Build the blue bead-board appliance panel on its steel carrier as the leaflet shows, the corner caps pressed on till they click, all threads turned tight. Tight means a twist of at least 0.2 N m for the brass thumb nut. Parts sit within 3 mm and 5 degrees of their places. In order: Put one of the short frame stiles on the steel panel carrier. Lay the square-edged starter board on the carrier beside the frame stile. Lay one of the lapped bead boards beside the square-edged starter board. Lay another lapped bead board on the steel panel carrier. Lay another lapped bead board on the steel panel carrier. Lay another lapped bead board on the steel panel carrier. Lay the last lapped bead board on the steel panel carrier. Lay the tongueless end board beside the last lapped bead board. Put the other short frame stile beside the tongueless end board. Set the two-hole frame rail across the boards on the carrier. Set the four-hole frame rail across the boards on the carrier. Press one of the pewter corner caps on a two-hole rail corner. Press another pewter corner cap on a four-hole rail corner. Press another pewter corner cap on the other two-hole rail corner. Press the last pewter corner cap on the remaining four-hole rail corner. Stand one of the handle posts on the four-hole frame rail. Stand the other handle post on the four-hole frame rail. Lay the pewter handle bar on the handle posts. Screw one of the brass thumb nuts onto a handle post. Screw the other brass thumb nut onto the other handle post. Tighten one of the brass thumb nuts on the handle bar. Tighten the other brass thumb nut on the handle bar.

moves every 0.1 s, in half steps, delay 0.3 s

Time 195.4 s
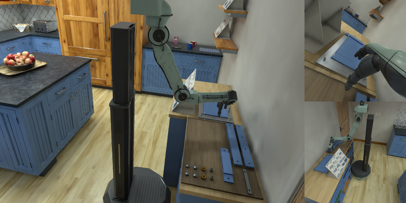C528 R646701595498599517529484594102t520497648i530618651m508619650r487548580e558645551

R487506411496536501500t500504499i500490500m500489500
R486508415496536503500t500508500i500489500m500489500
R487506419496536501500t500510500i500496500m500495500
R487506419496536501500t500511500i500495500m500495500
R487506421496536501500t500503500i500498500m500498500
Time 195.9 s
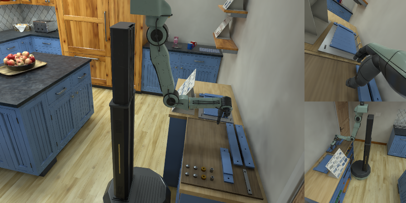C528 R641702567503599515561487578074t520507649i530600650m508599650r487548580e540652544

R487506423494536501500t500513499i500491499m500491499r500501498
R489506423494538501500t500501500i500498500m500498500r500501500
R489504423496538501500t500501500i500499500m500499500r500500501
R487504423496536501500t500497500m500503500
R489506423496536501500m500502500
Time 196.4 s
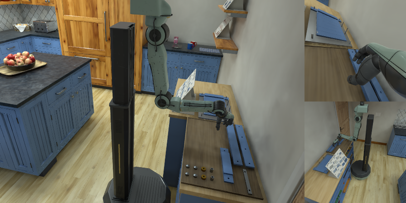C528 R637704547506599511582489556054t520519648i530592650m508592649r487549579e530654544

R489506421496536501500
R489506419494536501500
R488506415494536501500
R485506411496536501500
R484506405496538501500
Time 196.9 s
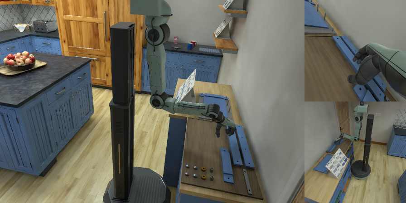C528 R634705525509599506597490524057t520518648i530593650m508594649r487548580e523655544

R486506401496536501500
R487506397496532501500
R487506395496528503500
R485508399496518503500
R487506407
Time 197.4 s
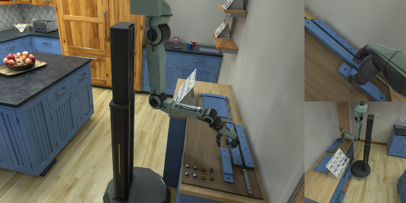C528 R630707499509600501599491490057t520518648i530593650m508594650r487548580e521655544

R490504425
R493502444
R495502472
R499500492
hold
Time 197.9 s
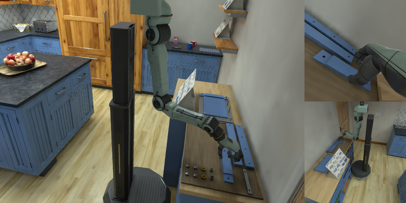C528 R626708475508600499598492480057t520518648i530593650m508594650r487548580e527654536

hold
R500516502498500498500
R501532504
R501534504
R500530502
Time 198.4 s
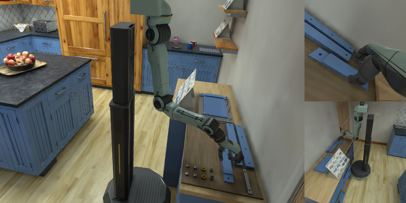C528 R626709473509600498598491480057t520518648i530593650m508594650r487548580e528654534

R500524500
R500518500
R500510500
hold
hold
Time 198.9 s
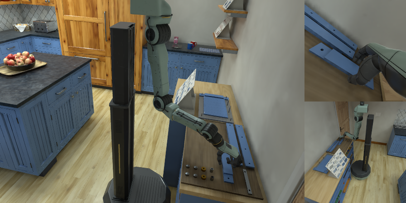C528 R626717473509600498598491480057t520518648i530593650m508594650r487548580e528654535

Rt500502500i500498500m500499500
Rt500506500i500495500m500495500
Rt500509500i500492500m500492500
Rt500511500i500490500m500490500
Rt500504500i500498500m500499500r500500499
Rt501517497i499493498m500494498r500500497
Rt502531491i499487496m500488495r500500496
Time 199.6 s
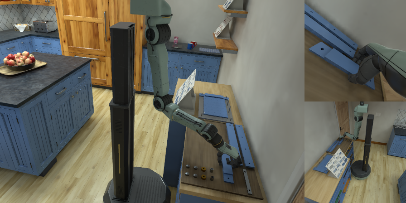C528 R626718473509600498598491480048t520522648i530589650m508590650r487548580e528654535

Rt503534490i499483496m499485495
Rt503535490i499480496m499483495r500500496
Ri498480496
Rr500500497
Rr500501497
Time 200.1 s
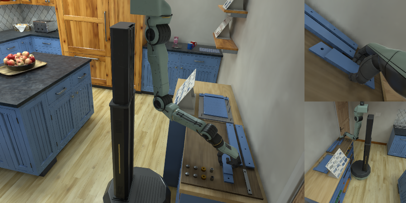C528 R626718473509600498598491480044t520525648i531588650m508588649r487548576e528654535

hold
R500496500r500501497
R501474506
R503452518r500501497
R510452549
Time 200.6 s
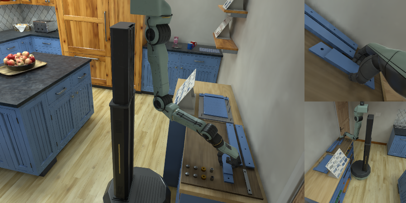C528 R626718473509600498598491480044t520525649i531588650m508588650r487549572e528654535

R515462581500494500500
R518476598500482500500t504535489r500501499
R519490602500472500500
R518498596500464500500
R517500590502462500500
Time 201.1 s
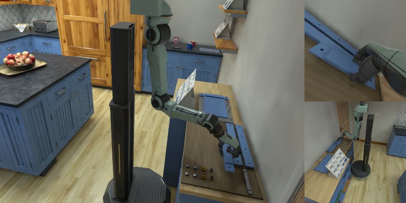C528 R628707486509600498598491483044t519525649i531587650m508588649r487551568e525655539

R516498585502462500500
R515498581502462500500
R515498577502462500500
R514500575502462500500
R516500570502462500500
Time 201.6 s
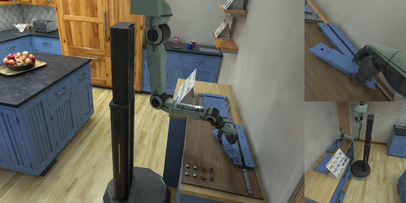C528 R633707512509600500598491517044t520525648i531588650m508588650r487551568e523655543

R516500570502462502500
R514500571502464502500
R514498571502464500500
R514498571502462500500
R516498570502462500500
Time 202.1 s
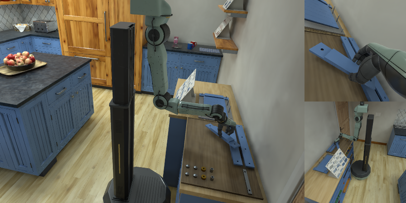C528 R637707532508600503586492550044t520525648i531588650m508588650r487551568e528655543

R514500573502462500500
R514498575502462500500
R516498574500464500500
R517498578500464500500
R516498585502464502500
